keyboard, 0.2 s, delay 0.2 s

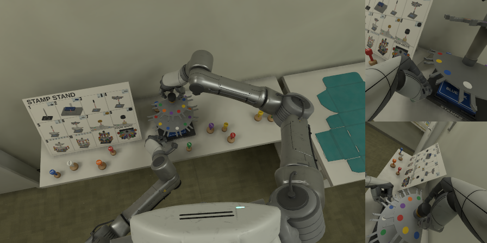R -43 908 563, 1 100 1, -99 1 12, 26, tips 14 21 134, 17 80 136, 7 48 75, -11 45 67. L -92 1112 462, 34 76 56, 86 0 -51, 0, tips 18 -45 133, 18 -55 135, 7 -49 68, -11 -46 60. Base. Camera 1144, 0 90 44, 100 0 0

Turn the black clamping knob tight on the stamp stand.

R> a1 s1 q21 j1 x11 thumb 1 6 0 index 0 -4 0
